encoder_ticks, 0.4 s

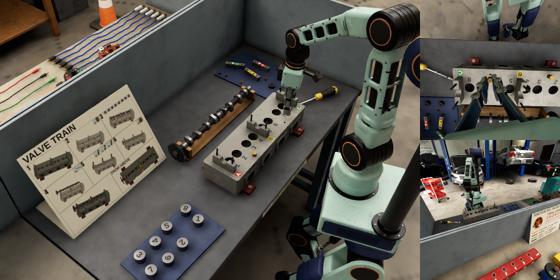R joints 44 2 3 127 0 52 -41, 286 -220 159, 0 1 -100, 0 100 1, 12. Torso joints 355. Base. Camera 168 914 1140, 24 -66 -72, -94 -34 0
2552,2067,2087,3488,2050,2644,1582,12,355,0,0,2048

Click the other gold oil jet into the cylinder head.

2549,2090,2086,3512,2050,2595,1584,0,355,0,0,2048
